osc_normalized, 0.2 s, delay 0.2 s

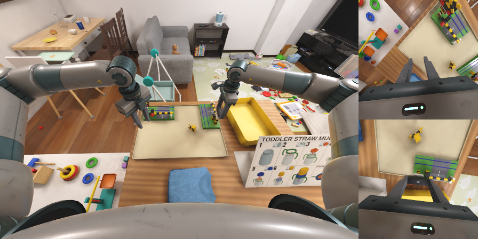R 588 -256 158, 0 1 -100, 100 1 0, 69. L 463 158 240, 0 0 -100, 81 -58 0, 39. Camera 130 -2 697, 60 -1 -80, -2 -100 0

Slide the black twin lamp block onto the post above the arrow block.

[-0.001, 0.000, -0.032, 0.000, 0.000, 0.000, 0.08, 0.000, 0.000, 0.000, 0.000, 0.000, 0.000, 0.40]
